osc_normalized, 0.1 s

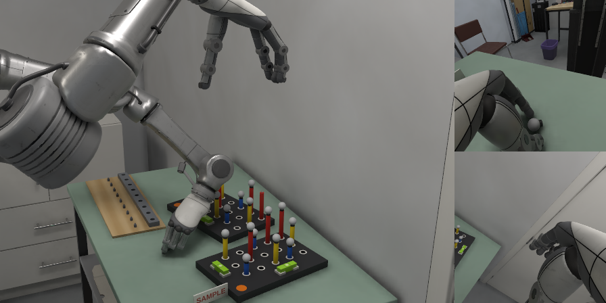R 538 -427 564, 0 0 -100, 100 0 0, 104, tips 9 -10 133, 25 112 135, 7 113 135, -11 113 131. L 552 30 17, -31 26 -91, 64 77 1, 17, tips 15 -27 134, 16 -74 135, 7 -47 80, -11 -43 72. Base. Camera 148 -1282 792, 37 86 -36, 92 -40 0

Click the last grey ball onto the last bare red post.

[0.000, 0.000, 0.000, 0.000, 0.000, 0.000, -1.00, 0.000, 0.000, 0.000, 0.000, 0.000, 0.000, 0.000, 0.000, 0.000, 0.000, 0.000, 0.000, 0.000, 0.000, 0.000, 0.000, 0.000, 0.000, 0.74, 0.005, -0.020, 0.000, 0.001, 0.016, 0.000, 0.000, 0.000, 0.000, 0.000, 0.000, 0.000, 0.000, 0.000, 0.000]
